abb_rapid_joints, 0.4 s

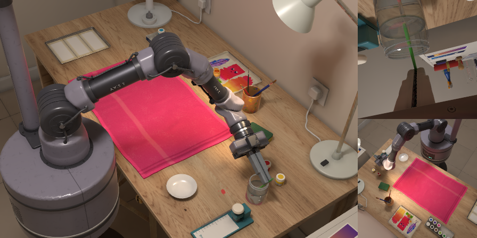R joints 16 62 85 -105 77 -58, 507 -380 121, -11 -91 -41, 99 -12 0, 3. Torso joints 93. Camera -266 -1028 1321, 40 59 -70, 84 -55 2
MoveAbsJ [15.9,62.1,84.7,-105.3,76.8,-57.9], vmax, fine, tool0;
g_MoveTo 3.0;
Set_torso [92.8];

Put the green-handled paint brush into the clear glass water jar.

g_MoveTo 34.0;
